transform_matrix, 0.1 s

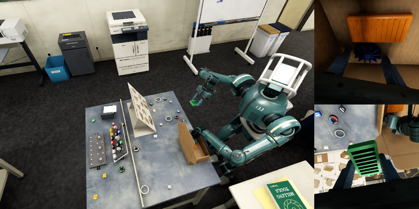R 422 -198 1082, 50 9 -86, -17 99 1, 50. L 519 -38 783, 36 -9 -93, 25 97 0, 64. Base. Camera 936 588 2009, -17 -66 -73, -97 25 1
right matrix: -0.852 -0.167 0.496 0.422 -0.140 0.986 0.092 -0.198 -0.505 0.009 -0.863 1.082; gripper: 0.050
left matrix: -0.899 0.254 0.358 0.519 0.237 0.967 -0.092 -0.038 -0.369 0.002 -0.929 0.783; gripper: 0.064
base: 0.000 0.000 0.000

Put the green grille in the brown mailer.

right matrix: -0.898 -0.116 0.424 0.431 -0.048 0.985 0.167 -0.180 -0.437 0.129 -0.890 1.064; gripper: 0.044
left matrix: -0.898 0.254 0.359 0.514 0.237 0.967 -0.092 -0.037 -0.370 0.002 -0.929 0.819
